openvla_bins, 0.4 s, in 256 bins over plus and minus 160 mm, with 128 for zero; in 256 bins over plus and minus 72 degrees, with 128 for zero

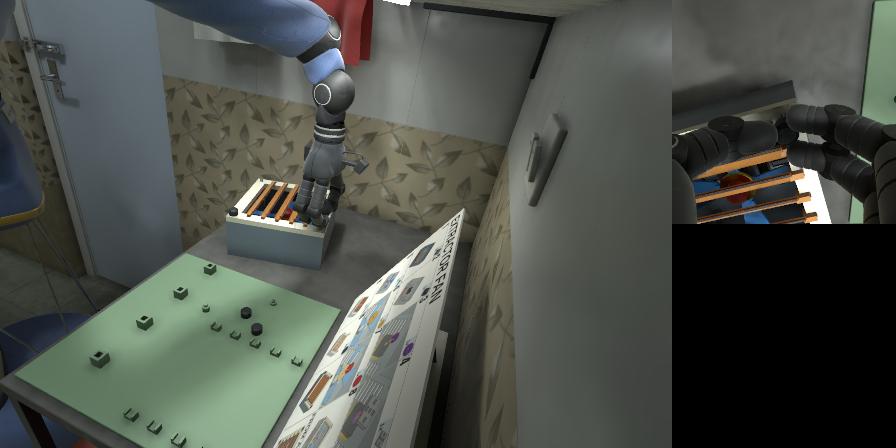R -32 -11 800, -11 86 50, -48 40 -78, 6, tips 0 -16 158, 15 11 160, -15 13 160. Base. Camera 521, 11 -86 -50

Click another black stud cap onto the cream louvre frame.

127 136 130 127 128 129 0 128 136 123 128 121 124 128 121 123 128 128 128
